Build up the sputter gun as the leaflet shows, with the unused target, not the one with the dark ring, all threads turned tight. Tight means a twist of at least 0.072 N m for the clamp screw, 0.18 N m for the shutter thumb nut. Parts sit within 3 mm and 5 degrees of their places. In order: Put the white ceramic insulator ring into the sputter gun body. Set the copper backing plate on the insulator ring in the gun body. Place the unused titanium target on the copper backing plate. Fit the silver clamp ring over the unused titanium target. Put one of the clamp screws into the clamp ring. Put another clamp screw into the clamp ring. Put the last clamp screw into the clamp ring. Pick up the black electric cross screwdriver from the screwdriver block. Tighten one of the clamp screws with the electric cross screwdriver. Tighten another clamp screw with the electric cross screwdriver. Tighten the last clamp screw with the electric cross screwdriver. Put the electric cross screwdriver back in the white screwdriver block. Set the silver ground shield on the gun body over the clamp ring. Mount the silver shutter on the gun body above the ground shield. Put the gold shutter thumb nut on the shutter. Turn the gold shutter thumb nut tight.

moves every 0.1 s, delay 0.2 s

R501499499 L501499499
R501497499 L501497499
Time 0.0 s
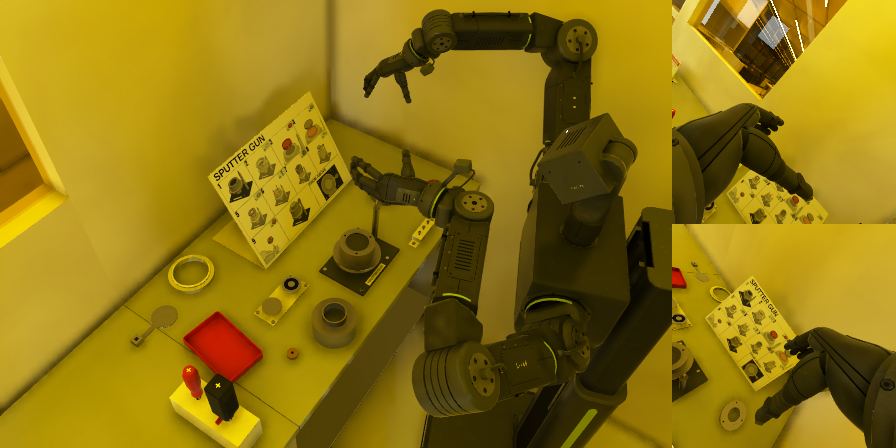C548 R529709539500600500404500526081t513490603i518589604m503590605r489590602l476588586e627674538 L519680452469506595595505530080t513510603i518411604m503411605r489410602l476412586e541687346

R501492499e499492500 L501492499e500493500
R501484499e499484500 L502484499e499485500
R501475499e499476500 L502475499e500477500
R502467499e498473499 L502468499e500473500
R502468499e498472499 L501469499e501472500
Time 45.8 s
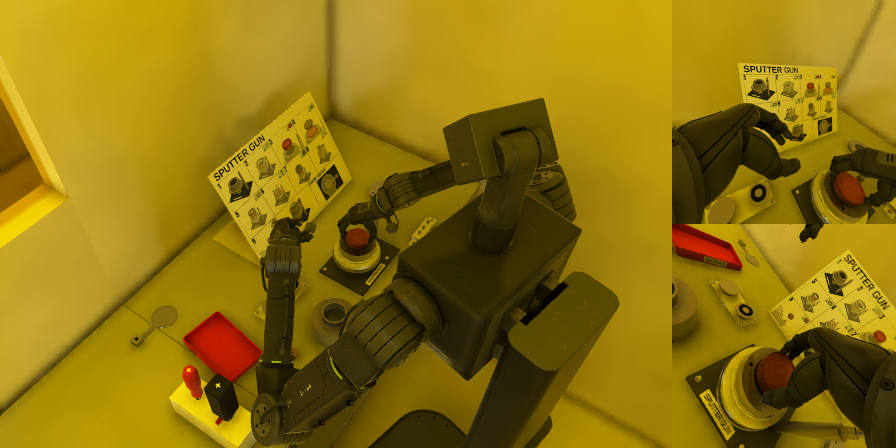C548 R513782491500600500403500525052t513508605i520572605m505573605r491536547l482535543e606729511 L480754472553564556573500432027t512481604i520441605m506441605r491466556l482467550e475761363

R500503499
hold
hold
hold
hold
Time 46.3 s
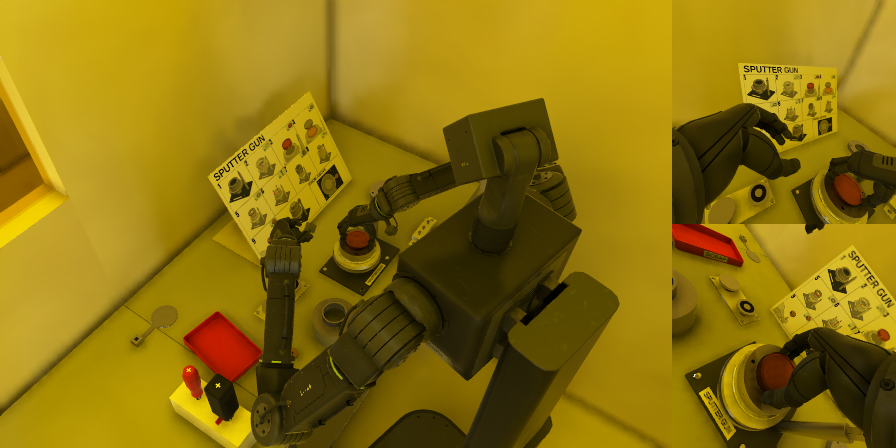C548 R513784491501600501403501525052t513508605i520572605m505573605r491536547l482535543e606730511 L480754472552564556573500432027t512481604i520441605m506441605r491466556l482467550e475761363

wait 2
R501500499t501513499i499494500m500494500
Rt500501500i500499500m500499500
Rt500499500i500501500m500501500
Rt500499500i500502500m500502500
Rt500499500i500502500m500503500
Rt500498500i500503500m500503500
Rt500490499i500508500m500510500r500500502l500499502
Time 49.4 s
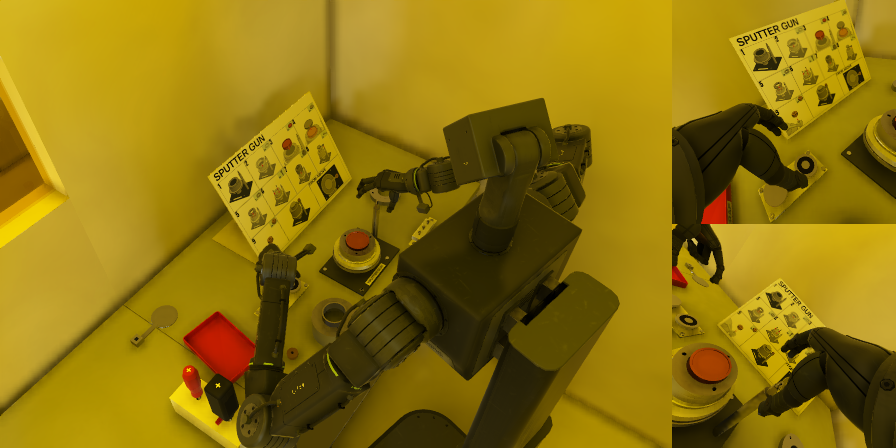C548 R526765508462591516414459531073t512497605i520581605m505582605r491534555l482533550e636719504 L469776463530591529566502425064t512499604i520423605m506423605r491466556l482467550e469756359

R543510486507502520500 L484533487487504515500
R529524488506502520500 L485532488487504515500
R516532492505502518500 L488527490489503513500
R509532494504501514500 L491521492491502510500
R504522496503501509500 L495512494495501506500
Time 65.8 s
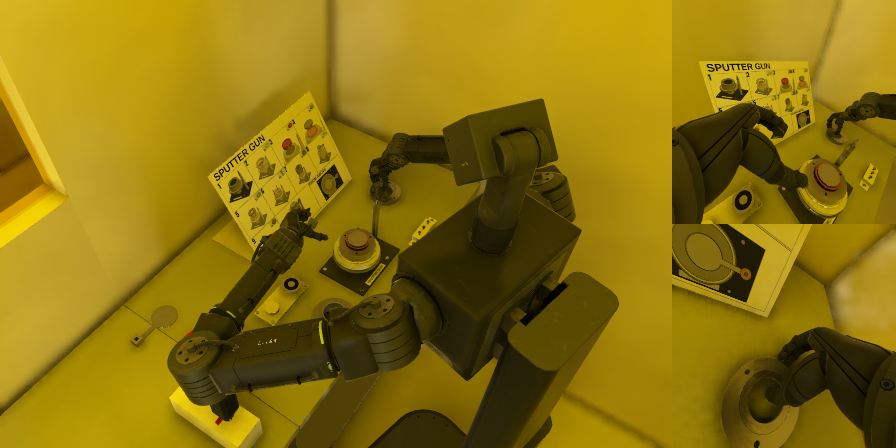C548 R532808566506599487457514589040t512513604i520566605m505565605r491534555l482533550e596731511 L486754476563564543556500417064t513499605i520422606m506422605r492466556l482467550e445720367

Rt500505500m500495500
Rt500504500i500496500m500495500
Rt500504500m500495500
Rt500504500i500496500m500495500
Rt500504500i500496500m500499500
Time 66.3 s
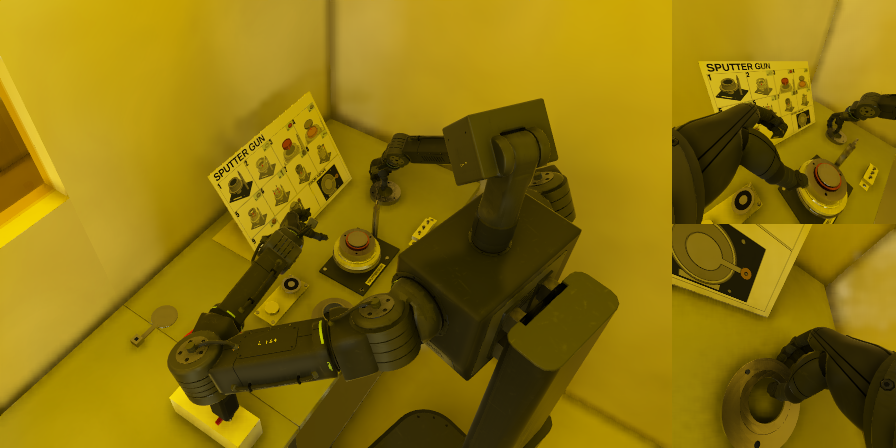C548 R532808566506599487457514589027t513520604i520560605m505557605r491534555l482533550e596731511 L486754476563564543556500417064t513499605i520422606m506422605r492466556l482467550e445720367

Rt500504500m500501500
Rt500504500i500496500m500501500
Rt500504499i500499500m500497499
Rt501515495i499493498m500490497r500500498l501500498
Rt503524490i498488496m499486494
Rt503527488i498486495m499485493r500500497
R501497498t503527488l501500498
R501490498i499486496m500485494r500500498
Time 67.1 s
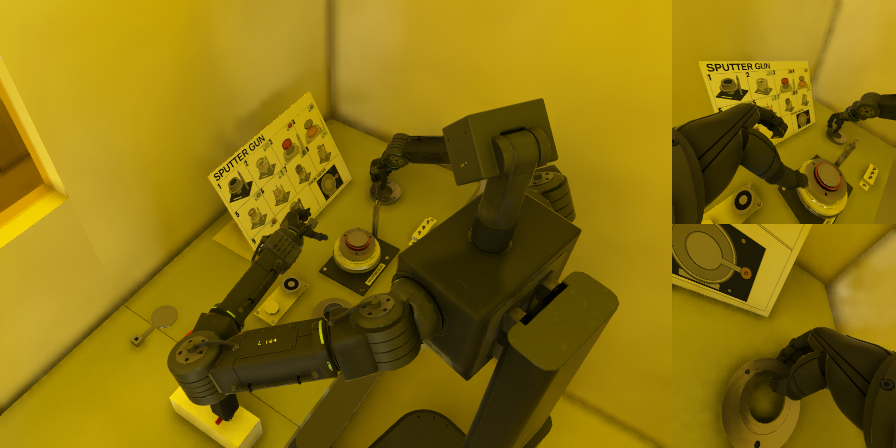C548 R532809566506599487457514589018t513525604i520556605m506556605r491534555l482533549e596731511 L486754476563564543556500417064t513499605i520422606m506422605r492466556l482467550e445720367

R501481499r500500498l501500498
R500476499r500500498l500500498
R500477499
R500483498r500500498l500500498
hold
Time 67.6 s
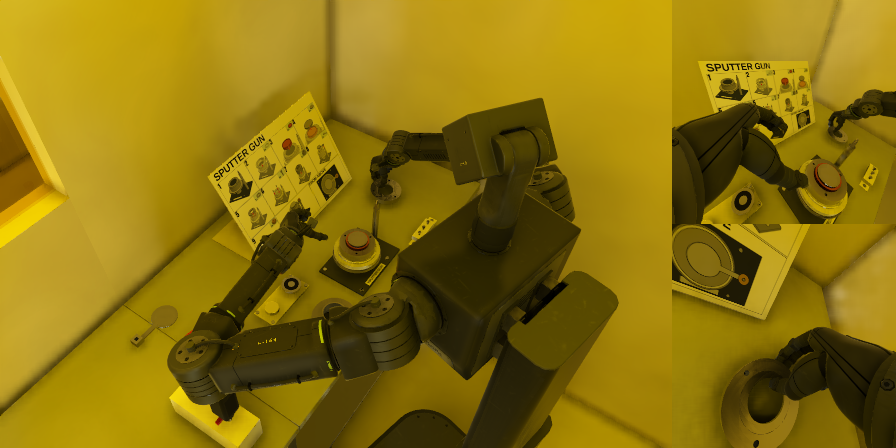C548 R532806566506599487457514589017t513525604i521555605m506555605r491533551l483533546e598729512 L486754476563564543556500417064t513499605i520422606m506422605r492466556l482467550e445720367

hold
Rr500501498l500501499
hold
hold
hold
hold
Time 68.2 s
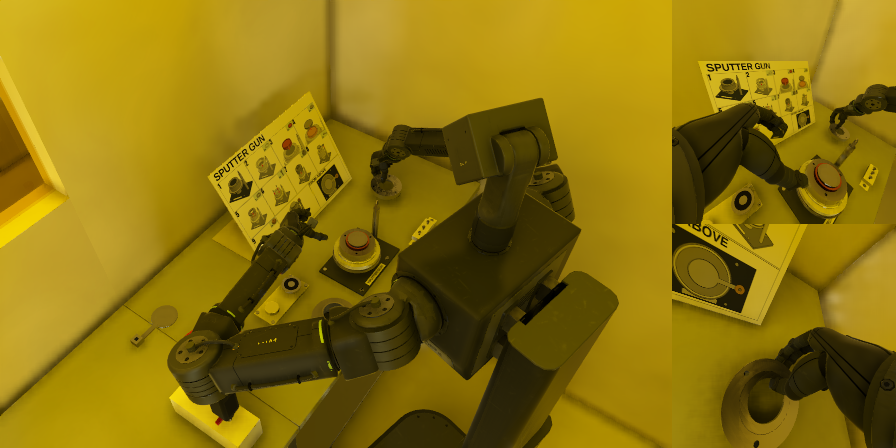C548 R532801566505599487457514589017t513525604i521555605m507555605r492534548l482534544e600728512 L486754476563564543556500417064t513499605i520422606m506422605r492466556l482467550e445720367

hold
R500497498
hold
hold
Rt504528488r500501499l500501499
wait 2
R500484498499496499500
R500469498499492499500
R500450498500488499500
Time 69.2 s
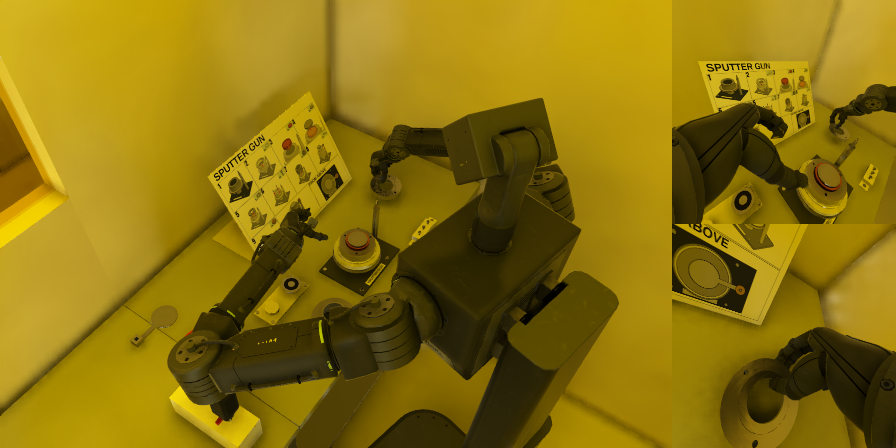C548 R532801566505599487457514589018t513525604i521555605m507555605r492535547l482535543e600728512 L486754476563564543556500417064t513499605i520422606m506422605r492466556l482467550e445720367

R501439498500485499500e516474507
R501431498500483499500e514470508
R500429498499482499500e512471506
R497430491499481499500e510472505
R494434482499480499500e508475504
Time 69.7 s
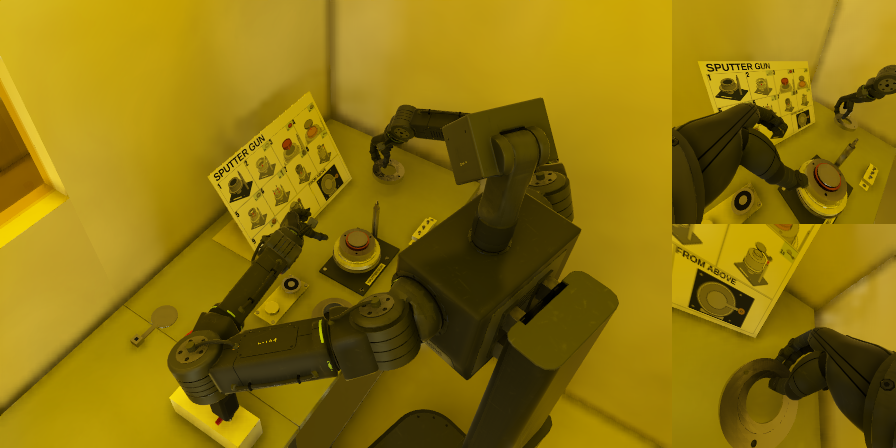C548 R532783566509599489443514581018t514525604i521555605m507555605r492535547l482535543e606720515 L487754476563564543556500417064t513499605i520422606m506422605r492466556l482467550e445720367

R488448466499479499500e506480503
R482463451499479499500
R478479439499480498500
R476488434499481498500
R476493433499481499500
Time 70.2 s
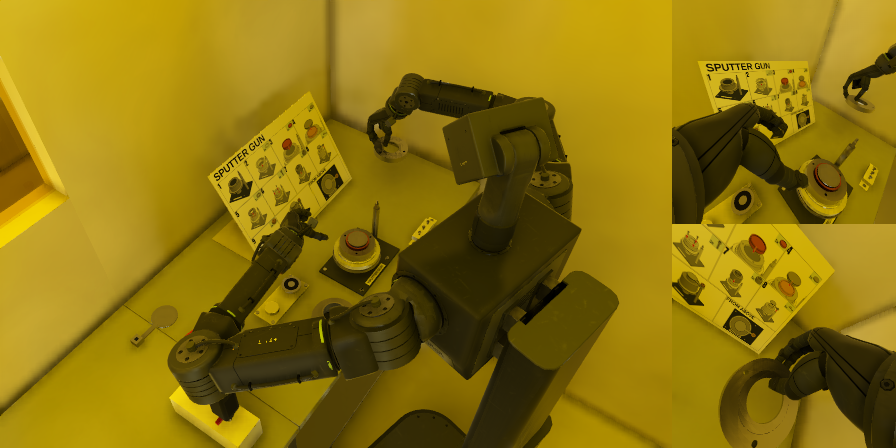C548 R529760558512599492423515562018t514525604i521555605m507555605r492535547l482535543e610710516 L487754476563564543556500417064t513499605i520422606m506422605r492466556l482467550e445720367

R476495432499482499500
R476495432499482499500
R476495432499482499500e480503502
R476495432499482499500e475502502
R476496432499482499500e472502502
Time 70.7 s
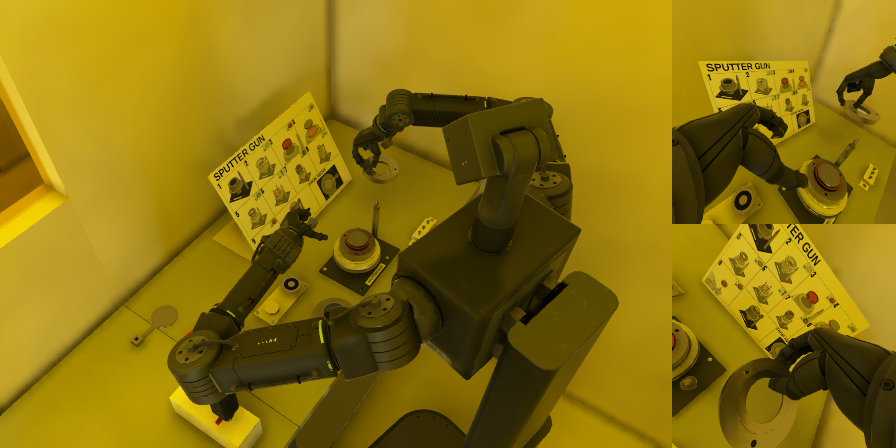C548 R520757534515599495411516542018t514525604i521555605m507555605r492535547l482535543e608711516 L486754476563564543556500417064t513499605i520422606m506422605r492466556l482467550e445720367

R476496432499482498500e467501502
R477499433499481498500e463498501
R479511439499480499500e466498500
R483527448499479499500
R489544466500481499500
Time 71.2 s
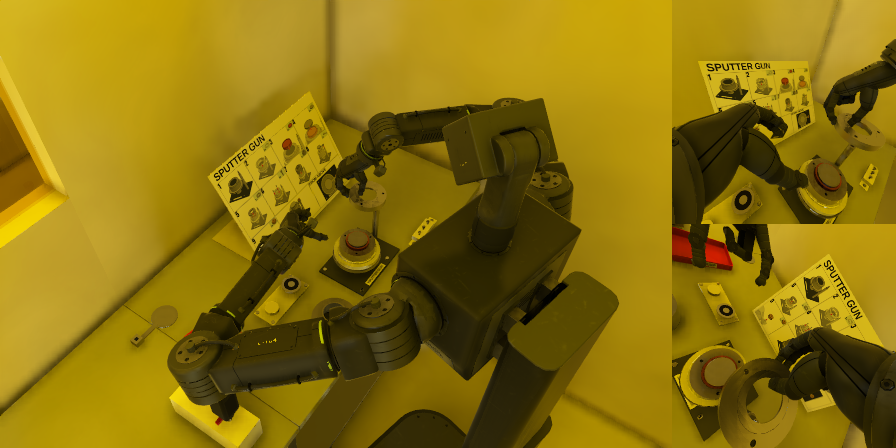C548 R509756504518598500403518515017t514525604i521555605m507555605r492535547l482535543e597711517 L486754476563564543556500417064t513499605i520422606m506422605r492466556l482467550e445720367

R495552482500483499500
R499548493500487499500
R501537498499491499500
R501521499500495500500
hold
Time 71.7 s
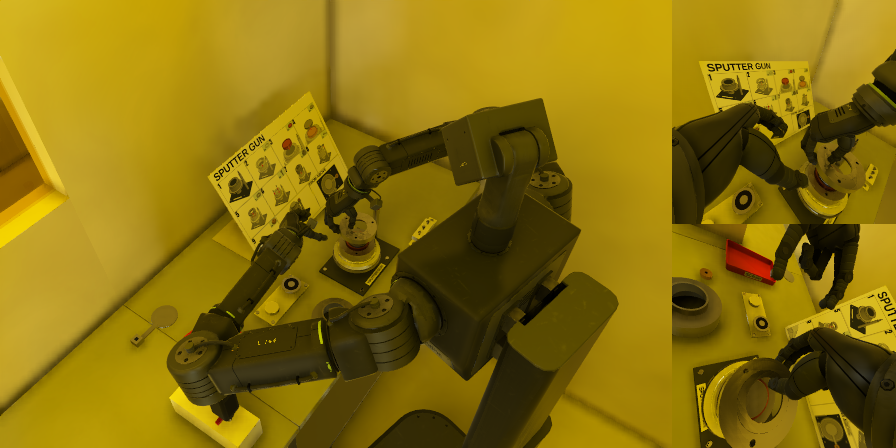C548 R504772490519598504402519490018t514525605i521555605m507555605r492535547l482535543e589717515 L486754476563564543556500417064t513499605i520422606m506422605r492466556l482467550e445720367

R501502499
hold
hold
hold
hold
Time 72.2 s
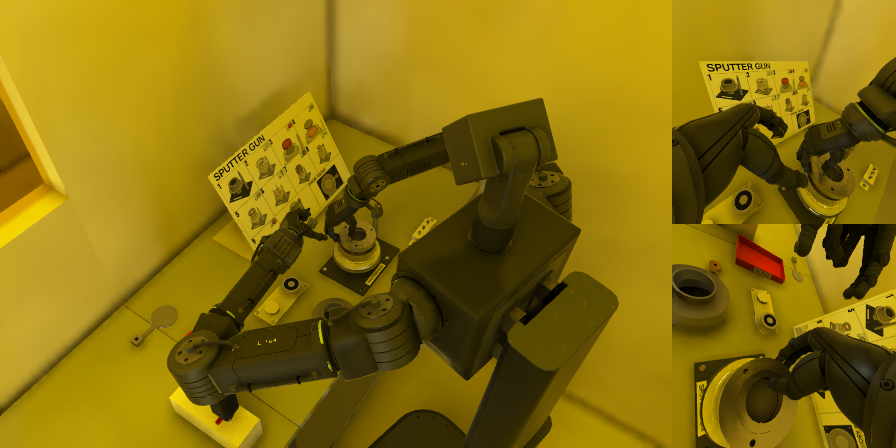C548 R504778490518598505403519485018t514525605i521555605m507555605r492535547l482535543e589720514 L486754476563564543556500417064t513499605i520422606m506422605r492466556l482467550e445720367

hold
hold
R502498499
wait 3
R501499500500498499500
R501499500499496498500
R501499500499496498500
R501499499
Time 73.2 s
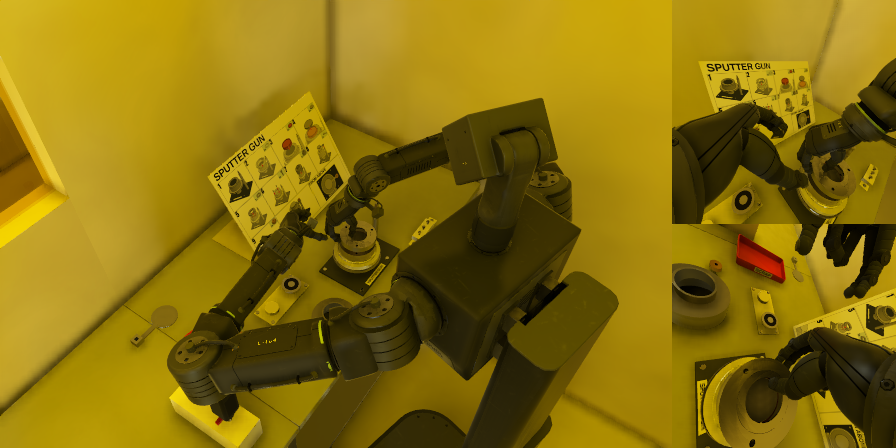C548 R504778490518598505403519485018t514525605i521555605m507555605r492535547l482535543e589720514 L486754476563564543556500417064t513499605i520422606m506422605r492466556l482467550e445720367

hold
hold
Rt503528487i497487495m498486494r500501500
hold
hold
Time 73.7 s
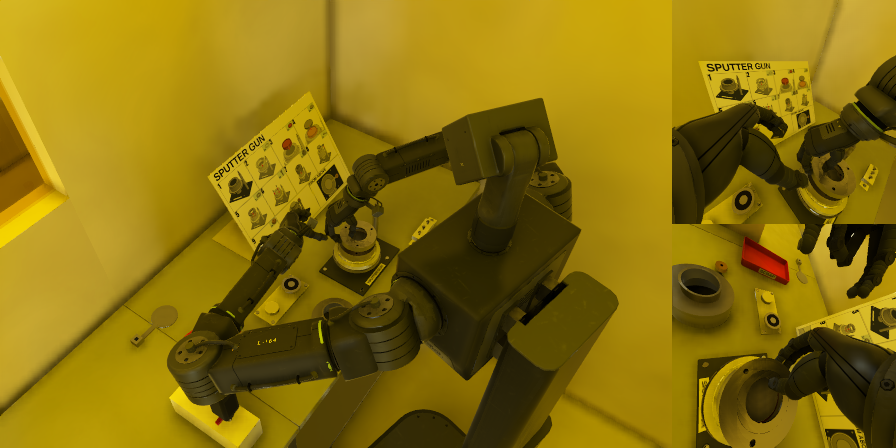C548 R504779490520598505404520481018t514525605i521555605m507555605r492535547l482535543e589720514 L486754476563564543556500417064t513499605i520422606m506422605r492466556l482467550e445720367

hold
hold
hold
R500499500500498500500
R500501501499497500500
R500503501499497502500t501527488
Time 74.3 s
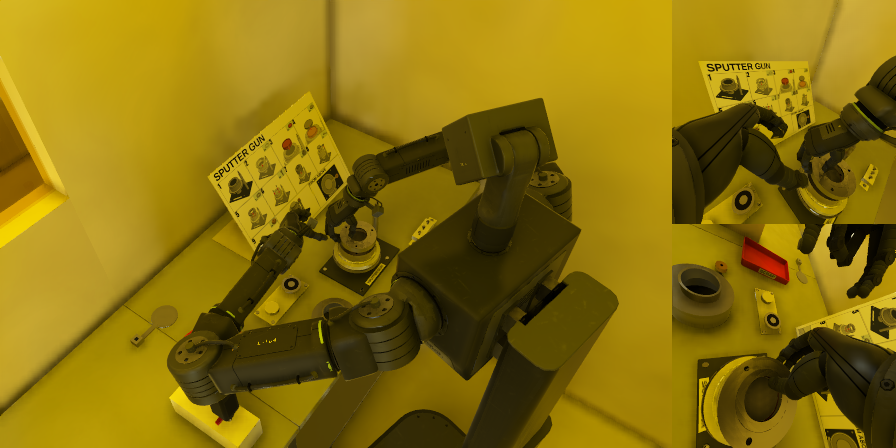C548 R504779490519598505404520481017t515525604i520555605m505555605r492536547l482535543e589720514 L486754476563564543556500417064t513499605i520422606m506422605r492466556l482467550e445720367

R501504500499498503500
R501504499499499505500
R502504499499499504500
R502502499499500503500
hold
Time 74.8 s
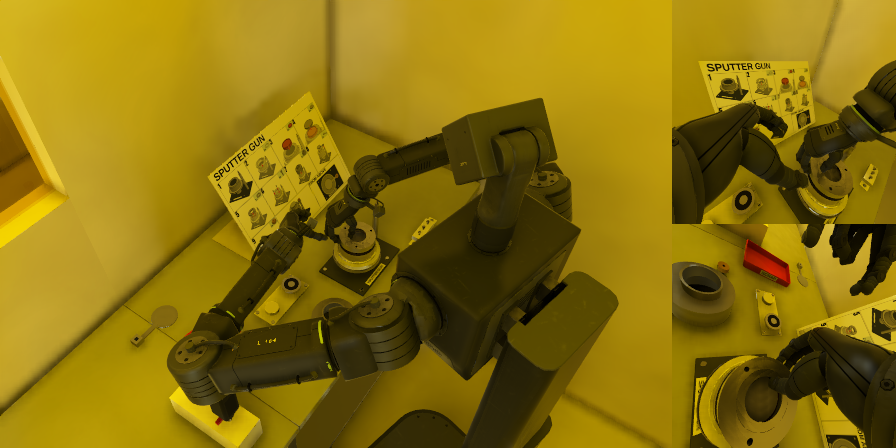C548 R504781491516599504404517478017t514525604i520555605m505555605r492536547l482535543e590721514 L486754476563564543556500417064t513499605i520422606m506422605r492466556l482467550e445720367

R501499499
hold
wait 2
Rt500527488m500487495
hold
hold
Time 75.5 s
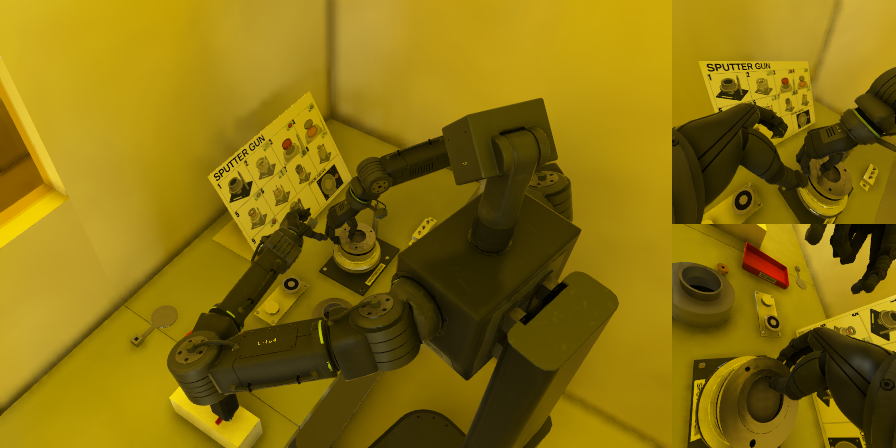C548 R504782490513599503403514478017t514525604i520555605m505554605r492536547l482535543e592722514 L486754476563564543556500417064t513499605i520422606m506422605r492466556l482467550e445720367

hold
R501500500t501521492i499490497m499489496
Rt501507498i500496499m499496499
Rt501499500i500501500m500500499
R501499499t501499500m500501500
